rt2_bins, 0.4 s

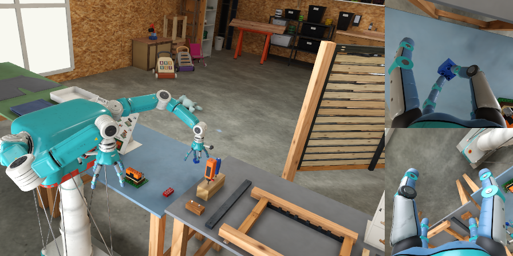R 458 -155 422, 0 0 -100, 0 100 0, 126, tips 0 -73 123, 72 0 123, 0 72 123, -72 0 123. L 421 614 107, 1 0 -100, 81 -58 1, 18, tips 0 14 123, 79 0 120, 0 -17 123, -79 0 120. Base. Camera 1158 -802 1129, -44 78 -45, 84 53 10

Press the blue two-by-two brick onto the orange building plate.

0 128 128 128 128 128 128 0 128 128 128 128 128 128 128 128 128 128 128 128 128 128 147 128 128 128 247 128 128 128 128 128 128 128 128 128 130 128 128 128 128 128
